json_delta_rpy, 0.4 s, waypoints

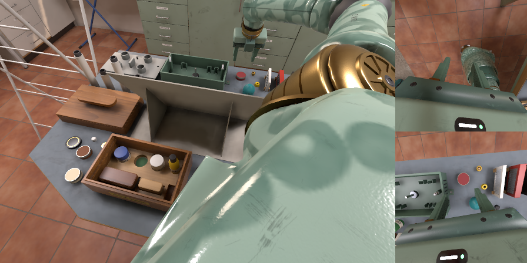R 316 -741 128, 11 -22 -97, -88 -47 1, 61. L 316 295 115, -1 0 -100, 1 -100 0, 51. Base. Head -57 54. Camera 101 -61 576, 31 -49 -81, -84 -54 0

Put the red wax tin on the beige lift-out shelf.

{"right": {"position": {"x": 2.8, "y": -28.8, "z": -75.9}, "rotation": {"roll": -0.8, "pitch": -0.9, "yaw": -1.6}}, "left": {"position": {"x": 0.4, "y": 0.4, "z": -0.2}}, "base": {"forward": 0.0, "left": -0.1, "turn_left": 0.0}, "head": {"pan": 0.1, "tilt": 0.0}}
